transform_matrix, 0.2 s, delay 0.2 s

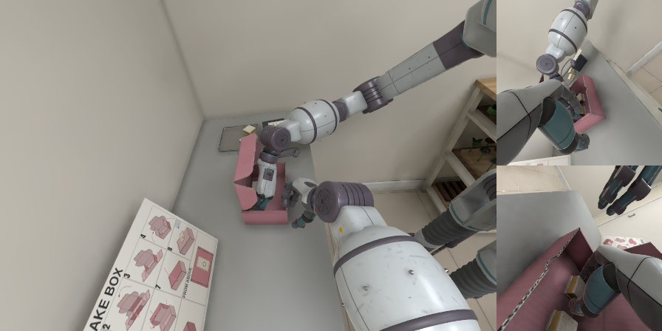R 674 -83 835, 46 2 -89, -5 100 0, 27, tips 22 25 153, 22 91 154, 9 54 86. L 536 38 949, 42 4 -91, -24 97 -6, 50, tips 22 -23 153, 30 -93 154, 6 -93 154. Base. Camera 515 432 1549, 21 -69 -69, -98 -13 -17
right matrix: -0.885 -0.045 0.463 0.674 -0.042 0.999 0.017 -0.083 -0.463 -0.005 -0.886 0.835; gripper: 0.027; thumb: 0.022 0.025 0.153; index: 0.022 0.091 0.154; middle: 0.009 0.054 0.086
left matrix: -0.879 -0.235 0.416 0.536 -0.239 0.970 0.042 0.038 -0.413 -0.062 -0.909 0.949; gripper: 0.050; thumb: 0.022 -0.023 0.153; index: 0.030 -0.093 0.154; middle: 0.006 -0.093 0.154
base: 0.000 0.000 0.000

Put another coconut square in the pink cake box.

right matrix: -0.884 -0.044 0.466 0.674 -0.041 0.999 0.016 -0.083 -0.466 -0.005 -0.885 0.832; gripper: 0.030; thumb: 0.022 0.022 0.153; index: 0.022 0.093 0.154
left matrix: -0.879 -0.235 0.416 0.536 -0.239 0.970 0.042 0.038 -0.413 -0.063 -0.908 0.949
